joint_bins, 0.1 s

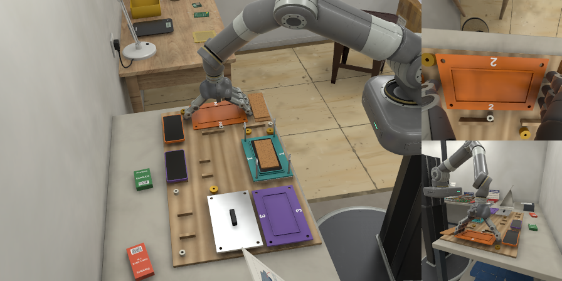R joints -9 56 -39 94 23 47 116, 619 -236 24, 0 -17 -99, -99 -15 2, 152, tips 0 -115 160, 30 113 163, 0 113 163, -30 114 163. Torso joints 812. Base. Camera 560 1025 966, 6 -76 -65, -100 -2 -7

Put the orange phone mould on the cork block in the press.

128 128 128 128 128 128 128 255 128 128 128 128 128 128 128 128 128 128 128 128 128 128 128 128
